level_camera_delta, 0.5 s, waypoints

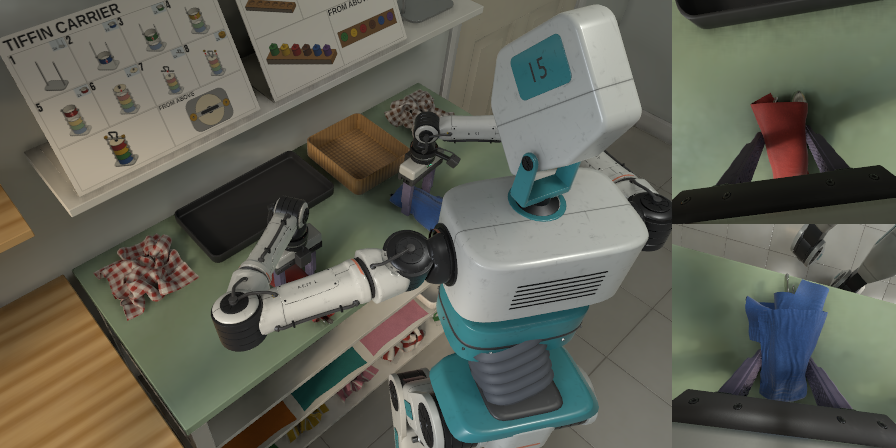R 224 1149 1129, 0 100 0, -69 0 -72, 73. L -90 1148 845, 0 100 0, 76 0 65, 73. Base. Camera 1942, 0 74 67, 100 0 0

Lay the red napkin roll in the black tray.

R505501505500500500485 L497500497500500500483 B500500500
